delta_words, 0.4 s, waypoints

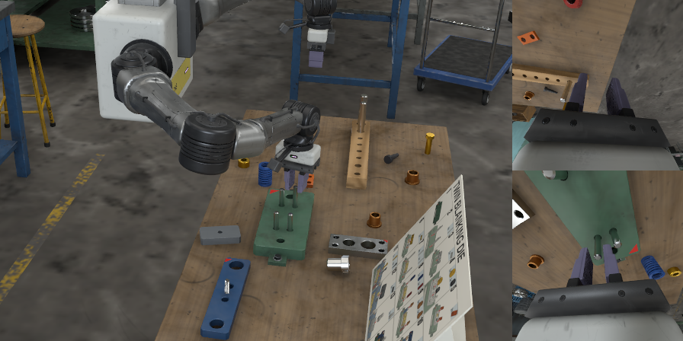R 120 910 1577, 0 100 0, -91 0 40, 21. L 196 795 2096, 0 100 0, 15 0 99, 34. Base. Camera 1003, 1 49 87, 100 -3 0

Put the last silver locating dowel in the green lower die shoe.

R up 12 close 21 L right 0 B500500500
